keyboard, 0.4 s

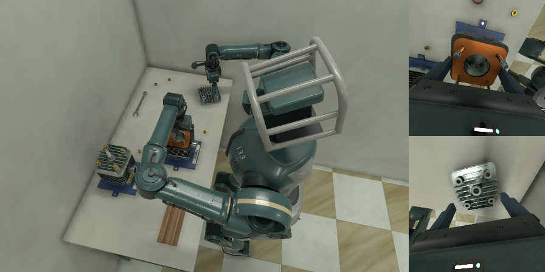R 45 934 917, 1 100 -1, -21 1 98, 102. L -99 864 564, 0 100 0, 98 0 -21, 103. Base. Camera 1016, 1 84 54, 100 -1 0

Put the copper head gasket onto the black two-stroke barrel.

L> r1 z7
